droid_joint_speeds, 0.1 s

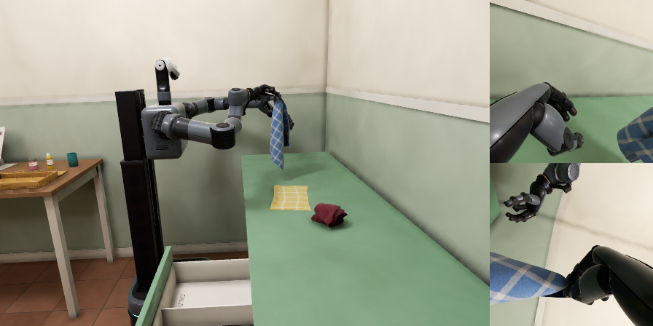R joints 68 50 -54 123 1 -61 14, 605 12 1223, 96 -17 -22, 25 89 38, 0, tips 16 40 124, 24 50 125, 6 47 124, -14 43 56. L joints 62 80 -56 94 120 -38 31, 676 230 1037, -1 -76 -65, -100 2 0, 32, tips 17 -22 123, 26 -71 125, 6 -70 124, -13 -41 66. Torso joints 592. Base. Camera 366 -1622 1338, 4 96 -26, 100 -5 -4

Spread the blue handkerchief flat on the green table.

[-0.19, -0.24, 0.03, -0.12, -0.57, -0.08, 0.42, 1.00, 0.000, 0.000, 0.000, 0.000, 0.000, 0.000, 0.000, 0.000, 0.000, 0.000, 0.000, 0.000, -0.01, 0.00, 0.00, 0.00, 0.01, 0.00, -0.01, 0.67, 0.000, 0.000, 0.000, 0.000, 0.000, 0.000, 0.000, 0.000, 0.000, 0.000, 0.000, 0.000, 0.000, 0.000, 0.000, 0.00]
